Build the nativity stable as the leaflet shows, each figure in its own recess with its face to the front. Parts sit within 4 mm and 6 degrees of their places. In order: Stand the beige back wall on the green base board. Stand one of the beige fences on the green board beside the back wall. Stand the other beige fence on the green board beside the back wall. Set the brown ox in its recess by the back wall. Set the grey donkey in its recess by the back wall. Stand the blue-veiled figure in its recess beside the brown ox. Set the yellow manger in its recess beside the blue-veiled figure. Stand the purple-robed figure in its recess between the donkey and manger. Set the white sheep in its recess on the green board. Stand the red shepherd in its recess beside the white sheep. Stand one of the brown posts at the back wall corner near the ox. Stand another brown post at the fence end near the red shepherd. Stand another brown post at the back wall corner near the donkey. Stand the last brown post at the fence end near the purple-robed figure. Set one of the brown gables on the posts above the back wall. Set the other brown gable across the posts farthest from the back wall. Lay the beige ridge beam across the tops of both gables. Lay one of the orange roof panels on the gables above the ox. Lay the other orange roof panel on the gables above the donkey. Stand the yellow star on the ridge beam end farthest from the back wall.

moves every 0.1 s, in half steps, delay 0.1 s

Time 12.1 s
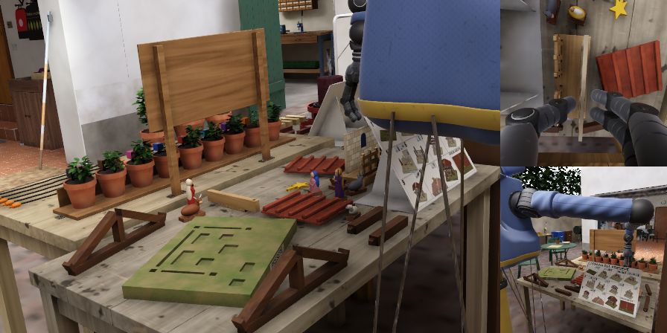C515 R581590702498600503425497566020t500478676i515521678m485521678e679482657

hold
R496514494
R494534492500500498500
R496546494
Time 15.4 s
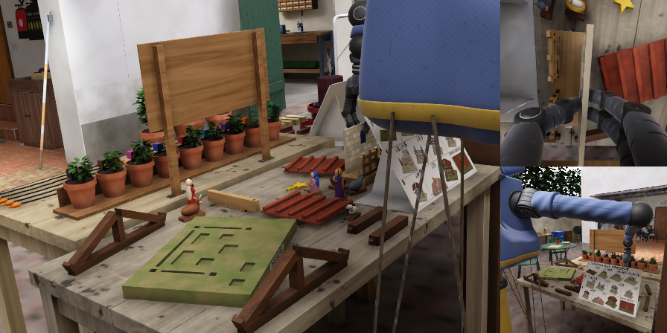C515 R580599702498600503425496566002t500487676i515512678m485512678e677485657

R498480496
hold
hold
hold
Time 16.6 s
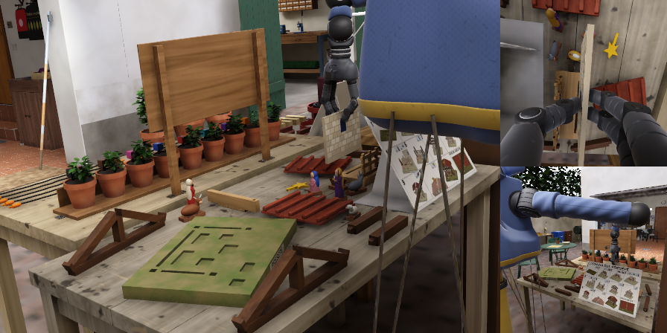C515 R557582678497600503422496563002t500487676i515512678m485512678e664483663

R410470402498490500500e418478527
R403478398498490500500e406480528
R405490396500490500500e397494523
R405496396500490500500e393502519
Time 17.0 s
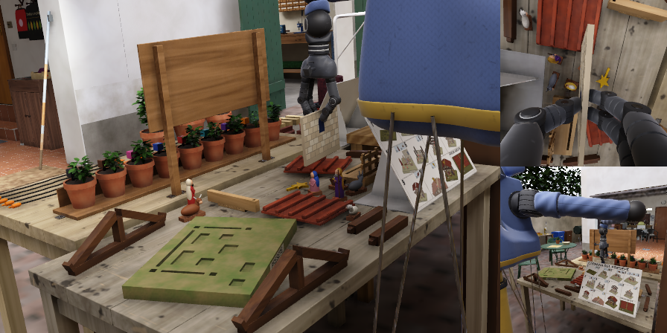C515 R540579660497600503418496558002t500487676i515512678m485512678e650479667

R405504398498490500500e387490515
R407510400498490500500e381464514
R408506402498490502500e372432508
R409506400498492502500e366428500
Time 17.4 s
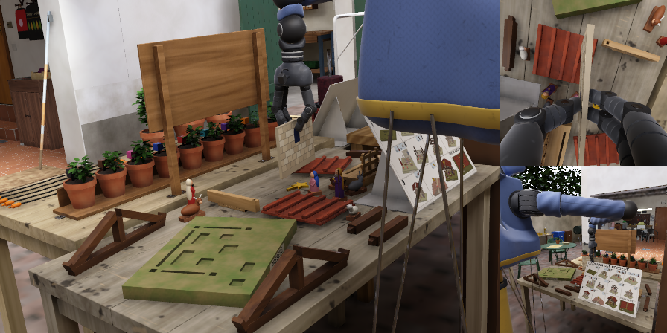C515 R520581639497600502414496552002t500487676i515512678m485512678e624475671

R407506398500492502500e363458493
R407510398500492500500e367496484
R407514398498492500500
R405514400498490502500e380524472
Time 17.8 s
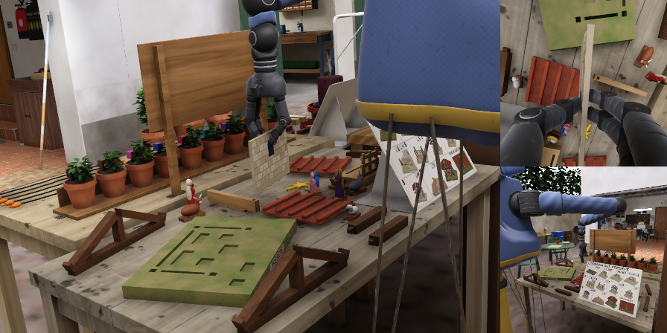C515 R498584616497600502411497546002t500487676i515512678m485512678e587467668

R407516400500490502500e377522464
R407518398500490502500e379522458
R407518396500488502500e379522450
R407514398500490502500e384518445
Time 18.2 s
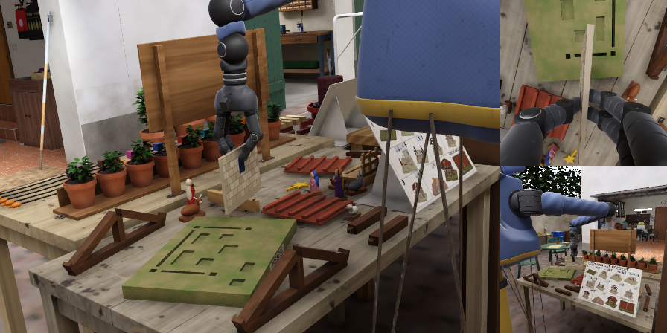C515 R480588598497600502408496540002t500487676i515512678m485512678e566470662

R407510398500490502500e390518441
R407506398500492502500e394520435
R407502398500492502500e391494427
R412502401500494502500e395472422
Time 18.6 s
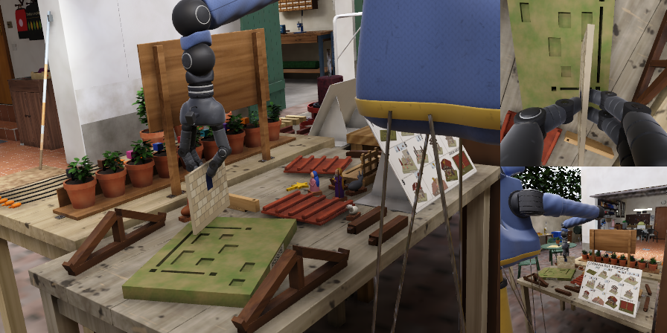C515 R461590577496600501406496534002t500487676i515512678m485512678e541474648

R418500413500494502500e411482427
R433504428500496502500e434504440
R453512447e453514455
R472520468
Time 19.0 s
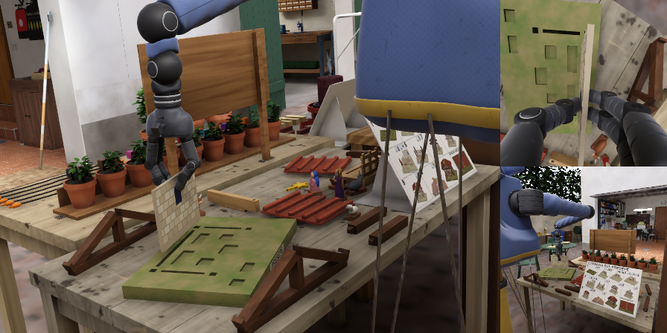C515 R444592560496600502405496530002t500487676i515512678m485512678e521471632

R489520483500498502500
hold
R500500496
hold
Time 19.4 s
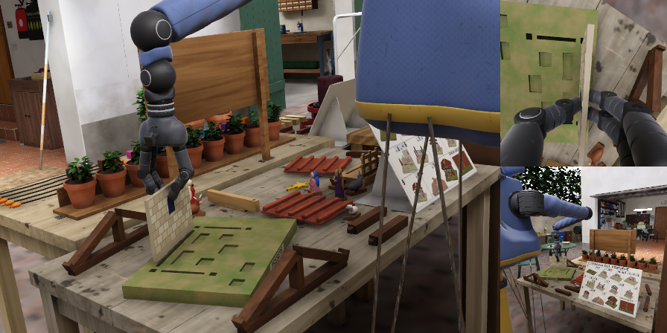C515 R442595558496600502405495529002t500487676i515512678m485512678e517473628

hold
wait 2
R502498498
hold
hold
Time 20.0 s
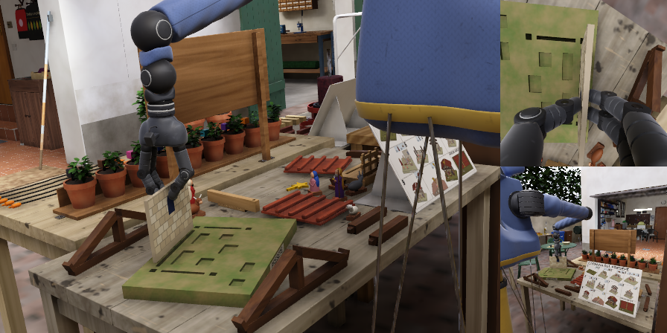C515 R442596558495600502405495529002t500487676i515512678m485512678e517473628

R500498498
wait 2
R502498498
R502500500500500502500
R504500502
R504500504
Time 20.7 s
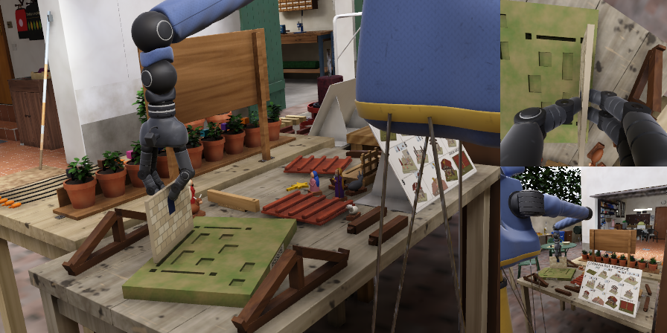C515 R442596558495600502405495529002t500487676i515512678m485512678e517474628

R504500502498500500500
R502502500
R502502500
R500504498500500502500
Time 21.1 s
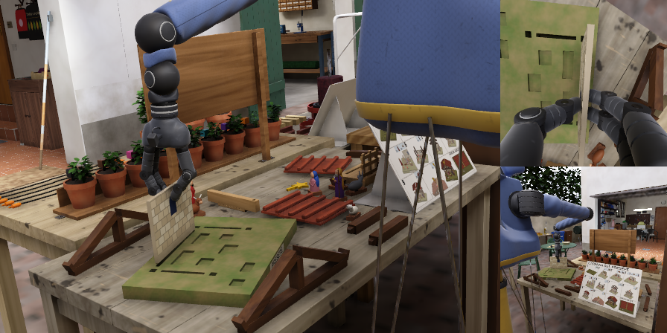C515 R443597559494600501405495530002t500487676i515512678m485512678e519474630

R500504500
R502504502
hold
hold
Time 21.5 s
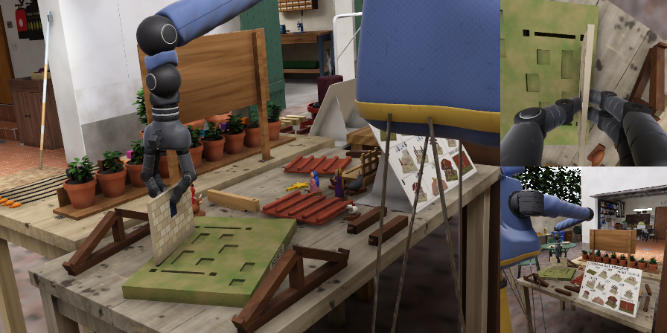C515 R443598559494600500405494530002t500487676i515512678m485512678e520475631

R500500496502500500500
R500504494504500498500
R499508492
R499510492502500500500
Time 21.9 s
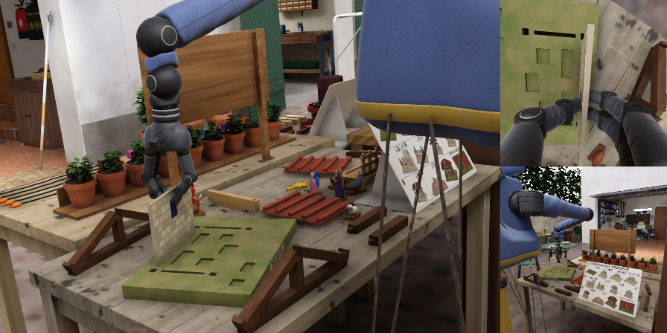C515 R443599559494600502405494529002t500487676i515512678m485512678e518476629

R500510496t500517492i500485493m500485494
R500510498
R500506498
R502502496
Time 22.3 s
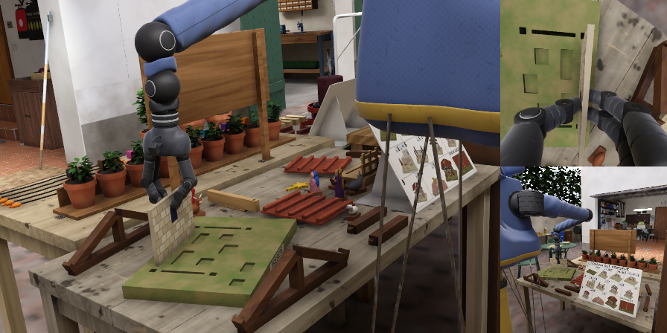C515 R443602559494600502405494529002t500487676i515512678m485512678e518478628

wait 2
Rt500514494i500488495m500488495
Rt500505498i500495498m500495498
Rt500499500i500501500m500501500
Rt500498500i500502500m500502500
Rt500497500i500503500m500503500
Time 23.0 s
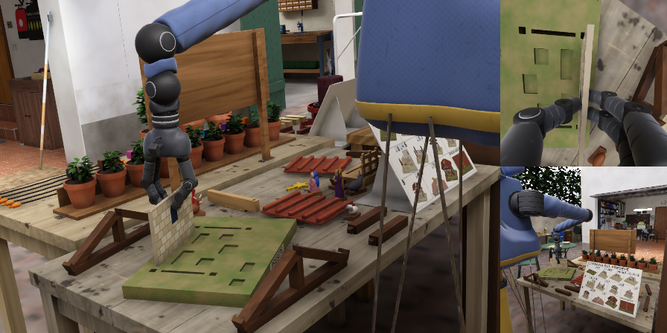C515 R443602559494600502405494529006t500485676i515514678m485514678e518478628

Rt500496500i500504500m500504500
Rt500493500i500506500m500506500
hold
hold
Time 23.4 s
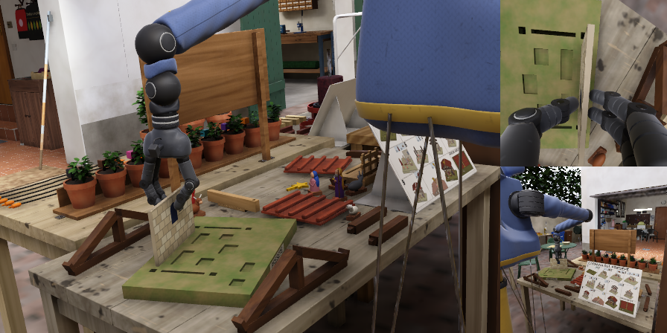C515 R443602559494600502405494529018t500479676i515519678m485519678e518478628

Ri500502500m500502500
R500496498
R500476498
R504454500502498500500e500466504
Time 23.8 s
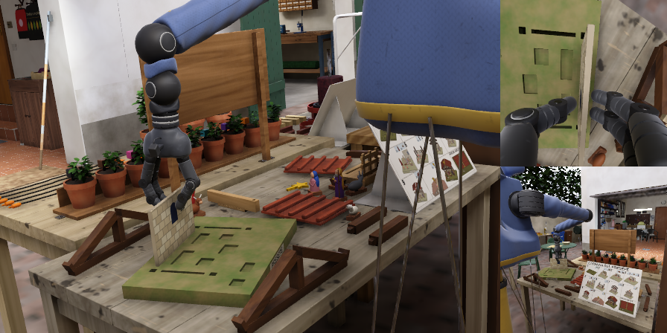C515 R443602559494600502405494529021t500478676i515521678m485521678e518478629

R519438513502490500500
R536436530502480498500
R559448552500468498500
R574466567502458496500e572462566
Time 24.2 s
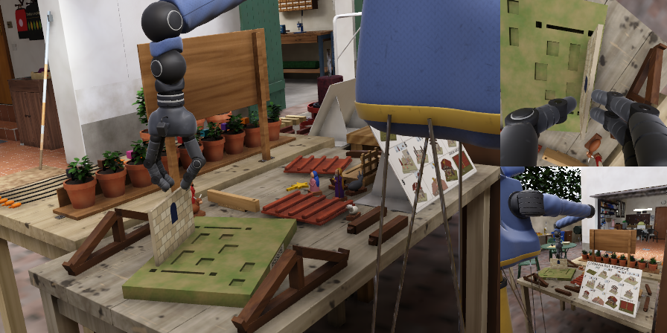C515 R448590563494600503402494520021t500478676i515521678m485521678e521469633

R585480579502454496500e582462567
R587486579502454496500e586470563
R591494580502452496500e594480562
R593498580502452496500e598482560
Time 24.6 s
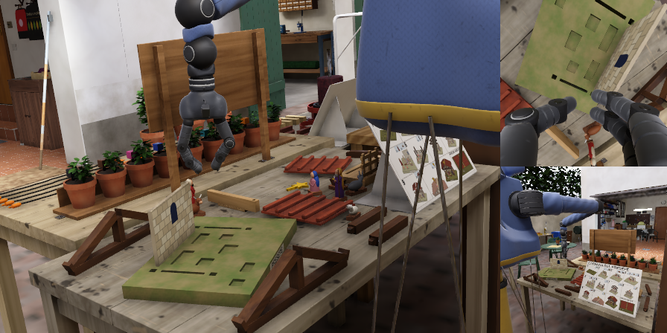C515 R466586580495600502401495486021t500478676i515521678m485521678e539461647

R593500580500454496500e604484558
R593502582500456496500e608484553
R593508582502456496500e613494551
R592502584502456498500e613490543
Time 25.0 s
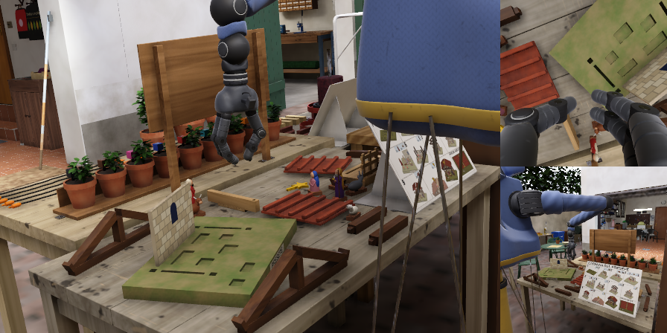C515 R486587598497600501411498454021t500478676i515521678m485521678e561457659

R593504582502456498500e617494539
R596506584502458498500e620490534
R598508584500458496500e620492528
R594506584500458498500e624498522
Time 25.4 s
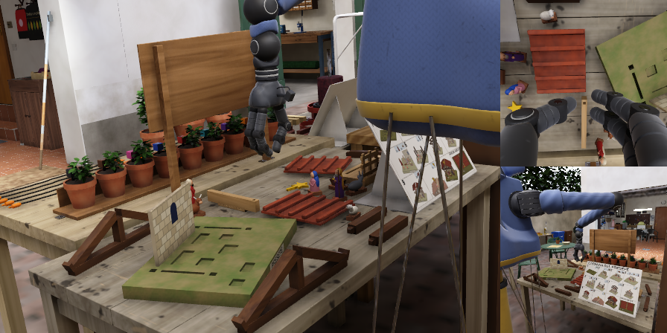C515 R509589618498600500433498426021t500478676i515521678m485521678e592454669

R596506584502458498500e621498516
R596504584502458498500e621498510
R596504584502458498500e619500505
R596508584500460498500e620502500
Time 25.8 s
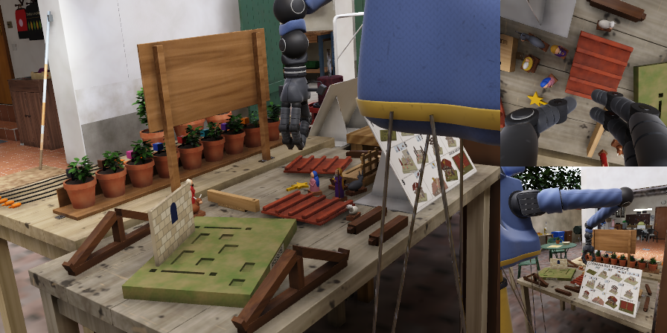C515 R526590634499600499455499411021t500478676i515521678m485521678e612453671

R594506584500458498500e612502495
R594508584500458498500e614518491
R596508584502458498500e617532487
R596508584502458498500e617540483
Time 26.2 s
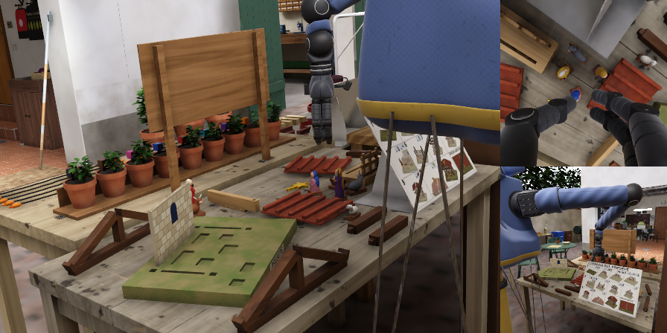C515 R546592652500600498484498401021t500478676i515521678m485521678e637455670

R596508584502456498500e607540477
R595508582500456498500e595522476
R593508580500454498500
R591506582500454498500
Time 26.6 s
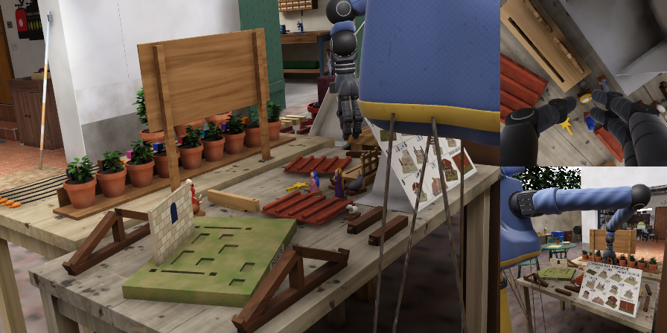C515 R567595670501600497516497401021t500478676i515521678m485521678e660462665

R591512580500454498500
R591510580500454498500
R591512578500452500500
R585512575500454500500
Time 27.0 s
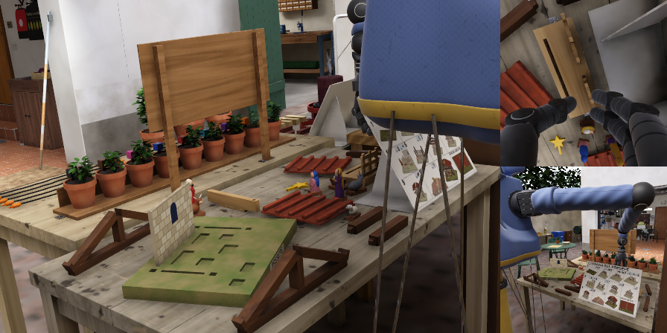C515 R586597688503600496548495413021t500478676i515521678m485521678e674463660

R576512567502458498500
R564512556502464498500
R544520537500474500500
R527524522500484500500
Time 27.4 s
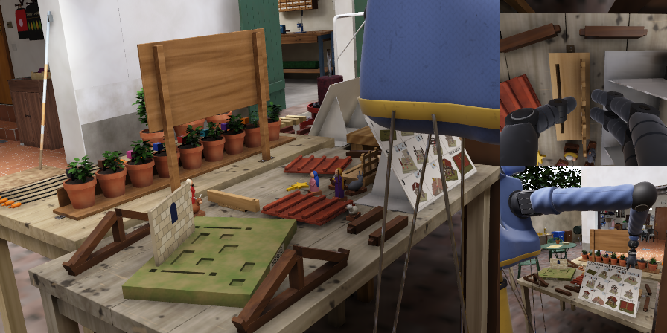C515 R601601701504600496571494430021t500478676i515521678m485521678e681465657

R513516509
hold
R500496498502500500500
hold
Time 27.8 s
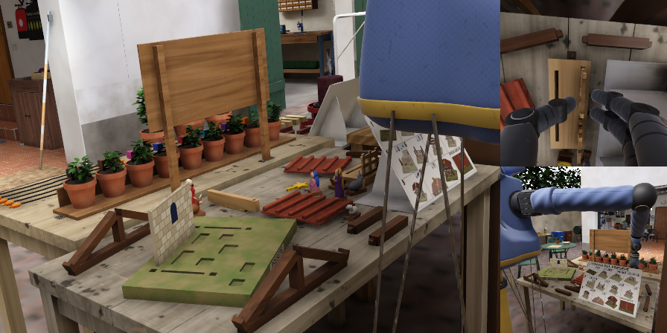C515 R603604703504600496574494434021t500478676i515521678m485521678e681466657

R500498496
R500514496
R502534498
R502546498
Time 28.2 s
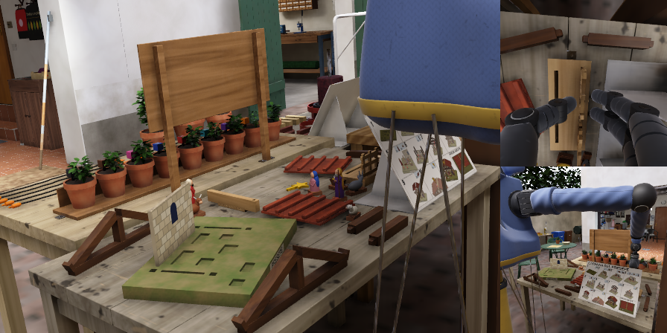C515 R603607703504600496575494434021t500478676i515521678m485521678e681467657

R500548498
R500540496e482520507
R502530496e492526503
R502514496e498520500
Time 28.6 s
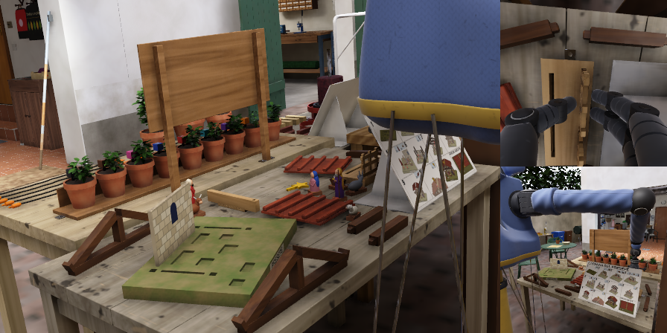C515 R603617704505600496575493434021t500478676i515521678m485521678e677470659

R500502496e494504502
Re494502502
hold
R502498498500498500500
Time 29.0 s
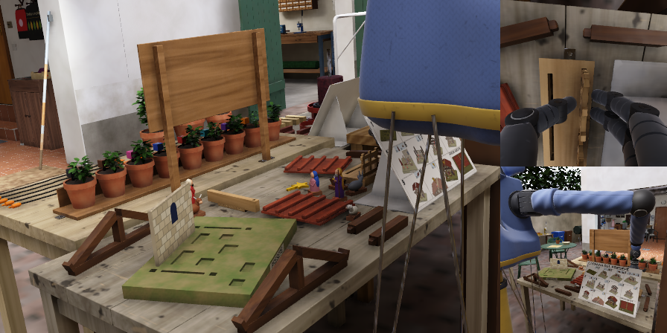C515 R603618703504600496575494434021t500478676i515521678m485521678e677471659

hold
hold
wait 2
R500494496
R498494496
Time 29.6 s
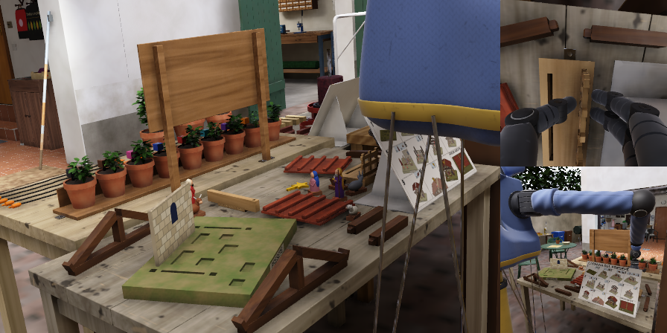C515 R604618703504600496575494434021t500478676i515521678m485521678e677472659

hold
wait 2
Rt500504500i500496500m500495500
hold
Rt500504500i500496500m500495500
